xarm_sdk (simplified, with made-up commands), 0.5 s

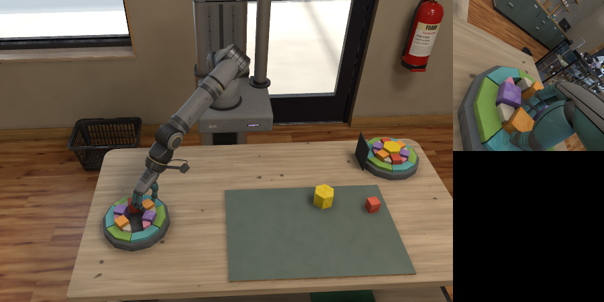R 590 -242 56, 2 -6 -100, 70 -71 6, 28, tips 13 18 104, 20 59 105, 6 59 105. Base. Camera 1419 -23 974, -75 2 -66, 3 100 -1
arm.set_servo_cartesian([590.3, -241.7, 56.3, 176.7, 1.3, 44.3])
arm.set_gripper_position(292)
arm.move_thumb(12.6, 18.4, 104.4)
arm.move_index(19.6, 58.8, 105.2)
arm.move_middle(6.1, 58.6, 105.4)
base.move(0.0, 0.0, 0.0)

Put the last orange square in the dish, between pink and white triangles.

arm.set_servo_cartesian([590.2, -237.9, 70.0, 176.8, 1.3, 44.3])
arm.set_gripper_position(453)
arm.move_thumb(12.5, 10.8, 104.5)
arm.move_index(19.7, 67.6, 105.3)
arm.move_middle(6.1, 68.0, 105.5)
base.move(-0.1, -0.2, 0.0)
